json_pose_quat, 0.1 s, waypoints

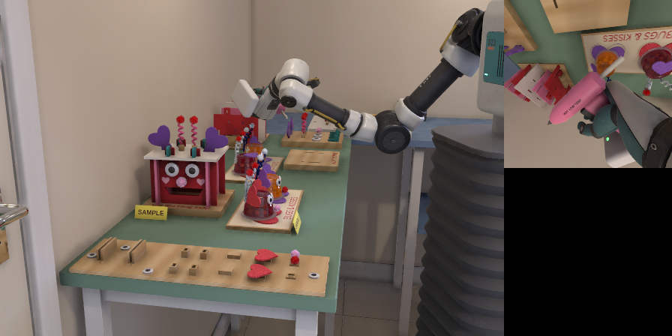R 525 -537 189, 45 -89 4, 12 1 -99, 1, tips 14 20 125, 19 34 102, 5 37 103, -8 23 73, -16 26 85. Base. Camera 774 1088 434, -14 -95 -27, -99 15 0
{"arm": {"position": [0.525, -0.537, 0.189], "rotation": [0.204, -0.121, 0.682, -0.691], "gripper": 0.001, "thumb": [0.014, 0.020, 0.125], "index": [0.019, 0.034, 0.102], "middle": [0.005, 0.037, 0.103], "ring": [-0.008, 0.023, 0.073], "little": [-0.016, 0.026, 0.085]}, "base": [0.000, 0.000, 0.000]}

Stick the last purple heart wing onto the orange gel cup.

{"arm": {"position": [0.392, -0.542, 0.149], "rotation": [-0.009, -0.531, 0.385, -0.755], "gripper": 0.000, "thumb": [0.014, 0.022, 0.125], "ring": [-0.008, 0.024, 0.068], "little": [-0.009, 0.025, 0.079]}, "base": [0.000, 0.001, 0.000]}
